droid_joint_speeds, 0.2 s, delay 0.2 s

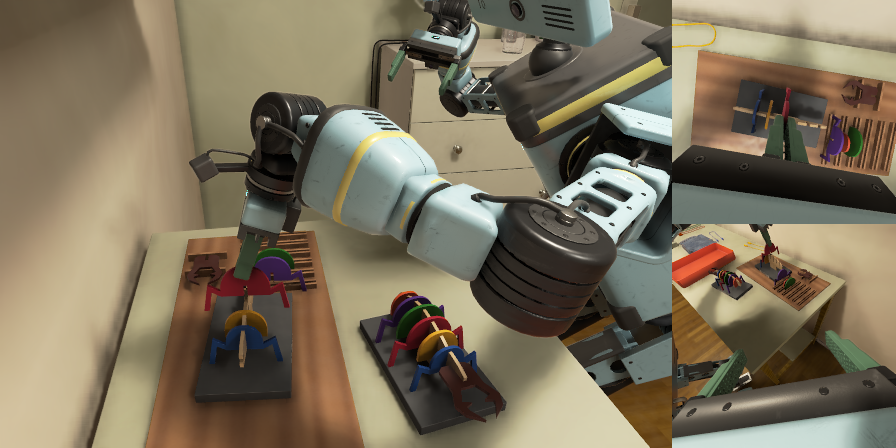R joints 89 57 -7 138 -72 85 0, 382 -186 268, 32 73 -60, 94 -31 13, 110. L joints 137 65 -88 99 82 -89 -132, 582 409 146, 32 9 -94, 25 -97 -1, 4. Torso joints 267. Base. Camera 369 927 519, 15 -86 -49, -98 -17 1

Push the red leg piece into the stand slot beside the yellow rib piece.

[0.03, -0.03, -0.06, -0.02, -0.03, 0.01, 0.00, 0.00, -0.17, 0.00, -0.04, -0.04, -0.04, 0.13, -0.02, 1.00, 0.000, 0.000, 0.000, 0.00]
